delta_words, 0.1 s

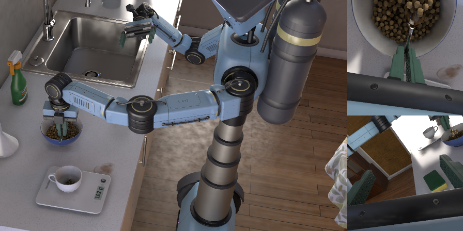R -35 1138 1739, -10 7 -99, -92 37 11, 110. L -266 1278 1346, 1 100 2, 100 -1 -1, 6. Camera 1371, 7 65 75, 99 -10 0

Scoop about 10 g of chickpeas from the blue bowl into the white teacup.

R right 0 L up 4 near 4 tipaway 9 close 6
